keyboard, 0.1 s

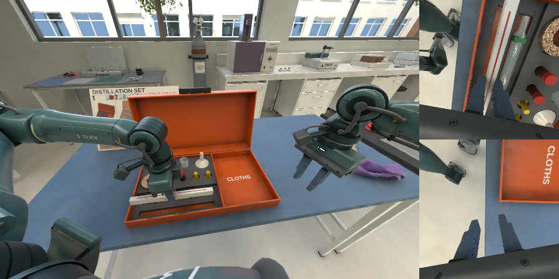R 249 306 240, -12 99 -5, -39 0 92, 30. L -112 374 246, 5 100 1, -15 0 99, 13. Base. Head 20 36. Camera 471, 0 59 81, 100 0 0

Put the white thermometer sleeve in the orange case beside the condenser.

L> d3 f9 x4
